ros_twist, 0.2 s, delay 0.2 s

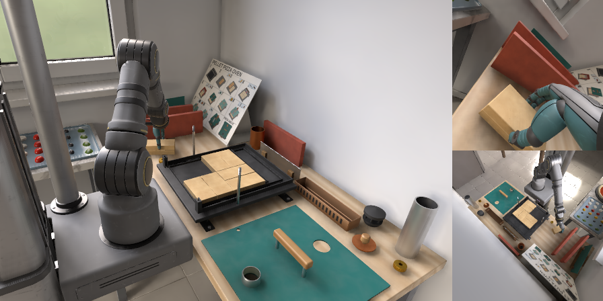R 287 463 39, 0 0 -100, 41 91 0, 51, tips 12 8 104, 18 72 105, 4 72 105. Base. Camera -42 -589 601, 45 75 -48, 87 -50 4

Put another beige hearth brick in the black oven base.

twist: {linear: {x: -0.007, y: -0.037, z: 0.155}, angular: {x: -0.09, y: 0.01, z: 0.14}}
gripper: {position: 0.036}
thumb: {thumb_x: 0.000, thumb_y: 0.000, thumb_z: 0.000}
index: {index_x: 0.000, index_y: 0.000, index_z: 0.000}
middle: {middle_x: 0.000, middle_y: 0.000, middle_z: 0.000}
cmd_vel: {linear: {x: 0.000, y: 0.000}, angular: {z: 0.00}}
